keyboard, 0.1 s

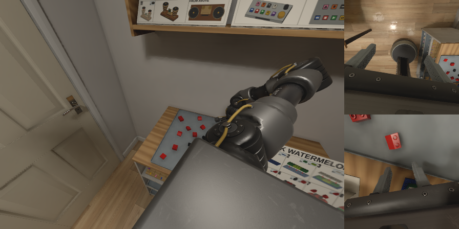R 360 622 504, 0 100 0, -16 0 99, 46. L -543 207 76, 0 100 0, 58 0 81, 110. Base. Head -54 41. Camera 691, 0 66 75, 100 0 0

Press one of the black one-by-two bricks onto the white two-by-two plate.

R> a26 f3 w1 q3
